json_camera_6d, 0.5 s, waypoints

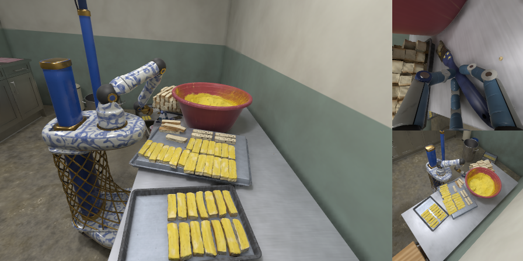R -236 -86 1506, 63 32 71, -52 85 8, 15, tips 0 -12 142, 16 3 145, -17 3 145. Base. Camera 1489, 7 -88 -47
{"arm": {"position": [-0.236, -0.086, 1.506], "rotation": [0.573, 0.421, -0.703, -0.523, 0.849, 0.082], "gripper": 0.015, "thumb": [0.000, -0.012, 0.142], "index": [0.016, 0.003, 0.145], "middle": [-0.017, 0.003, 0.145]}, "base": [0.000, 0.000, 0.000]}

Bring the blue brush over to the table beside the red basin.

{"arm": {"position": [-0.234, -0.091, 1.505], "rotation": [0.573, 0.422, -0.702, -0.523, 0.848, 0.083], "gripper": 0.072, "thumb": [0.000, -0.038, 0.147], "index": [0.041, 0.024, 0.146], "middle": [-0.041, 0.024, 0.146]}, "base": [0.000, 0.000, 0.000]}
